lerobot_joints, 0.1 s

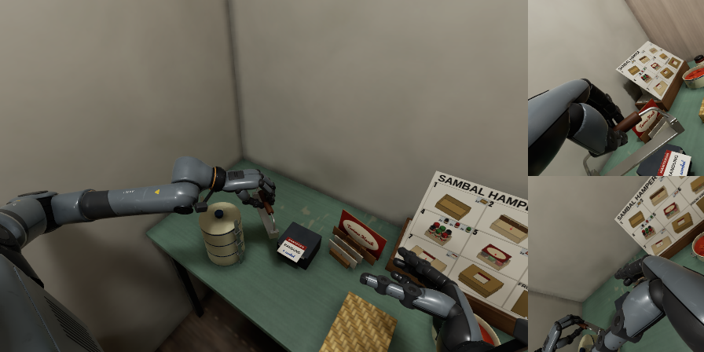R joints -6 35 26 122 -96 71 -114, 472 -219 1248, 19 96 -19, 88 -25 -41, 96, tips 17 -13 122, 29 106 123, 6 107 125, -18 107 121. L joints 17 59 -33 125 40 -32 23, 571 113 1108, 35 -32 -88, -69 55 -47, 11, tips 17 -33 123, 25 -62 124, 6 -61 125, -14 -58 121. Torso joints 793. Base. Camera 188 -210 1627, 58 49 -65, 63 -78 -3
{"right_j1.pos": -6.2, "right_j2.pos": 34.6, "right_j3.pos": 25.7, "right_j4.pos": 122.2, "right_j5.pos": -95.5, "right_j6.pos": 71.2, "right_j7.pos": -113.8, "right_grip.pos": 100, "right_thumb_x.pos": 16.8, "right_thumb_y.pos": -12.7, "right_thumb_z.pos": 121.9, "right_index_x.pos": 29.1, "right_index_y.pos": 106.0, "right_index_z.pos": 123.5, "right_middle_x.pos": 5.6, "right_middle_y.pos": 107.0, "right_middle_z.pos": 124.6, "right_ring_x.pos": -18.0, "right_ring_y.pos": 106.8, "right_ring_z.pos": 121.1, "left_j1.pos": 16.8, "left_j2.pos": 59.1, "left_j3.pos": -32.7, "left_j4.pos": 125.0, "left_j5.pos": 39.6, "left_j6.pos": -32.3, "left_j7.pos": 22.7, "left_grip.pos": 12, "left_thumb_x.pos": 17.4, "left_thumb_y.pos": -33.5, "left_thumb_z.pos": 123.5, "left_index_x.pos": 24.8, "left_index_y.pos": -61.7, "left_index_z.pos": 124.5, "left_middle_x.pos": 5.6, "left_middle_y.pos": -60.5, "left_middle_z.pos": 124.6, "left_ring_x.pos": -13.6, "left_ring_y.pos": -58.5, "left_ring_z.pos": 120.9, "t1.pos": 793.1, "forward.pos": 0.0, "left.pos": 0.0, "turn_left.pos": 0.0}

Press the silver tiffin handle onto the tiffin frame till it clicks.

{"right_j1.pos": -6.3, "right_j2.pos": 34.6, "right_j3.pos": 25.7, "right_j4.pos": 122.3, "right_j5.pos": -95.6, "right_j6.pos": 71.2, "right_j7.pos": -113.8, "right_grip.pos": 100, "right_thumb_x.pos": 16.8, "right_thumb_y.pos": -12.7, "right_thumb_z.pos": 121.9, "right_index_x.pos": 29.1, "right_index_y.pos": 105.9, "right_index_z.pos": 123.5, "right_middle_x.pos": 5.6, "right_middle_y.pos": 107.0, "right_middle_z.pos": 124.6, "right_ring_x.pos": -18.0, "right_ring_y.pos": 106.8, "right_ring_z.pos": 121.1, "left_j1.pos": 5.2, "left_j2.pos": 55.3, "left_j3.pos": -24.8, "left_j4.pos": 128.2, "left_j5.pos": 25.9, "left_j6.pos": -33.0, "left_j7.pos": 29.7, "left_grip.pos": 0, "left_thumb_x.pos": 21.1, "left_thumb_y.pos": -66.7, "left_thumb_z.pos": 108.4, "left_index_x.pos": 23.8, "left_index_y.pos": -43.7, "left_index_z.pos": 117.5, "left_middle_x.pos": 5.6, "left_middle_y.pos": -49.0, "left_middle_z.pos": 119.6, "left_ring_x.pos": -12.7, "left_ring_y.pos": -52.2, "left_ring_z.pos": 118.4, "t1.pos": 793.1, "forward.pos": -0.1, "left.pos": 0.0, "turn_left.pos": 0.0}
